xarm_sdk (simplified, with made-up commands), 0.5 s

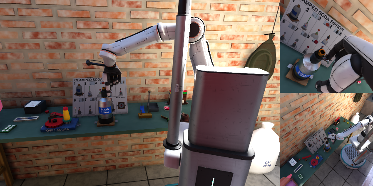R 181 588 247, 0 1 -100, 94 35 1, 51, tips 21 18 177, 21 119 178, 9 62 105, -14 57 94, -30 55 84. Base. Camera -720 150 586, 91 24 -33, 25 -97 1
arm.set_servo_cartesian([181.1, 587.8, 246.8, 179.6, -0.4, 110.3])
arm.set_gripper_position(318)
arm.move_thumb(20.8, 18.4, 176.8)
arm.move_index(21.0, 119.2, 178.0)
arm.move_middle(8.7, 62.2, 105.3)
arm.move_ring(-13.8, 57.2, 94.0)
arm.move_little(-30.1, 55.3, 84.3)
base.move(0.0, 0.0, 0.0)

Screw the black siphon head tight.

arm.set_servo_cartesian([189.5, 590.9, 250.0, 179.9, -0.2, 109.6])
arm.set_gripper_position(253)
arm.move_thumb(20.9, 25.0, 176.8)
arm.move_index(20.7, 117.0, 177.8)
arm.move_middle(8.8, 62.2, 105.1)
arm.move_ring(-13.9, 57.5, 93.8)
arm.move_little(-29.8, 55.2, 84.4)
base.move(-0.1, -0.1, 0.0)
